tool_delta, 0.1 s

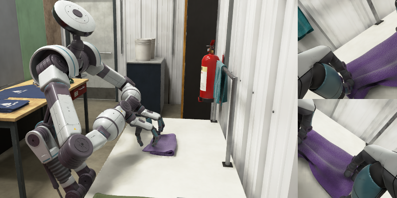R -6 655 1439, 12 99 -1, 98 -12 -12, 49, tips 20 23 153, 31 92 155, 5 93 155. L 60 660 1621, 27 96 -3, -95 27 13, 0, tips 22 -56 151, 33 -65 154, 6 -65 152. Base. Camera 1502, 0 26 97, 100 0 0

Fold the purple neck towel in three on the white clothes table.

R505495500504500500499t500500500i500500500m500499500 L500500501t503476488i496518492m501508496 B500500500
